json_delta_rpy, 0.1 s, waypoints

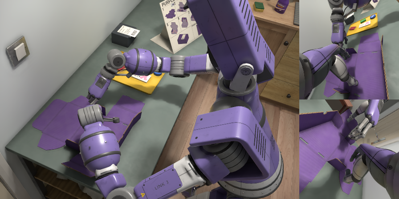R 570 -69 79, 33 -3 -94, 8 100 0, 18, tips 17 23 106, 17 68 108, 7 44 74, -10 40 66. L 491 66 113, 0 -1 -100, -50 87 -1, 83, tips 15 2 125, 23 -96 125, 6 -97 125, -10 -40 66. Base. Camera 154 612 994, 16 -64 -75, -94 -33 8

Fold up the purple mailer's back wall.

{"right": {"position": {"x": 3.7, "y": -1.8, "z": -1.4}, "rotation": {"roll": 0.0, "pitch": -0.7, "yaw": 0.3}, "grip": 0.18, "thumb": {"thumb_x": 0.1, "thumb_y": -0.1, "thumb_z": 0.8}, "index": {"index_x": 0.1, "index_y": 0.7, "index_z": 0.0}, "middle": {"middle_x": 0.0, "middle_y": -0.1, "middle_z": -0.7}, "ring": {"ring_x": 0.0, "ring_y": 0.0, "ring_z": 0.1}}, "left": {"position": {"x": -3.6, "y": -5.0, "z": -26.2}, "rotation": {"roll": -0.9, "pitch": -0.4, "yaw": -0.8}, "thumb": {"thumb_x": -0.3, "thumb_y": 0.4, "thumb_z": -0.1}, "index": {"index_x": 0.0, "index_y": 0.1, "index_z": -0.3}, "middle": {"middle_x": 0.0, "middle_y": -0.6, "middle_z": 0.0}, "ring": {"ring_x": 0.0, "ring_y": -0.5, "ring_z": 1.0}}, "base": {"forward": 0.6, "left": 0.2, "turn_left": 0.0}}
